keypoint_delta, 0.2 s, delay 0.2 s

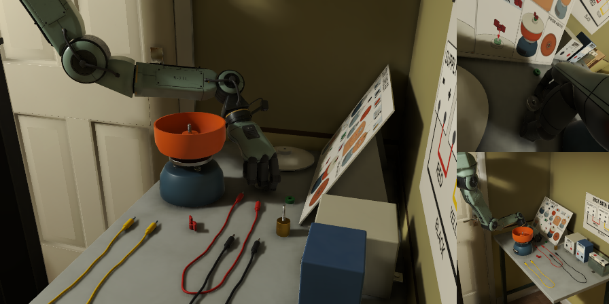R 75 487 941, 2 100 -4, 44 -5 -90, 26, tips 22 25 128, 22 88 131, 8 53 89, -13 48 80. Base. Camera 485, 0 38 92, 100 1 0

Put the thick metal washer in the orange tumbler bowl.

R500502500502500492496501506t500505500i500495500m500499500r500500500 B500500500
